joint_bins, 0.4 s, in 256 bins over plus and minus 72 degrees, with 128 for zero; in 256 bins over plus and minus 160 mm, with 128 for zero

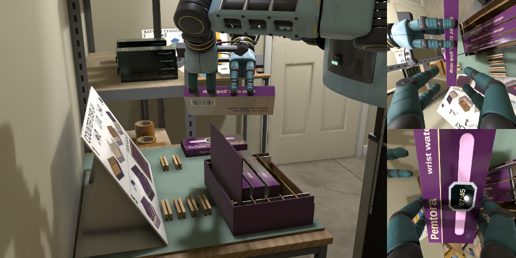R joints 95 46 -90 126 -95 47 14, 420 24 275, 25 66 -71, -25 -66 -70, 89, tips 19 -51 132, 19 54 132, -19 53 132, -19 -52 132. L joints 108 32 -104 68 -30 82 101, 522 63 336, -25 -66 -71, 26 66 -70, 43, tips 19 30 131, 19 -30 131, -19 -30 131, -19 30 131. Torso joints 737. Base. Camera 750 890 525, -22 -92 -34, -97 24 -2

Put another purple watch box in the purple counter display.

128 128 128 128 128 128 128 169 128 128 128 128 128 128 128 128 128 128 128 128 124 127 128 133 128 122 129 99 128 128 128 128 128 128 128 128 128 128 128 128 128 128 128 128
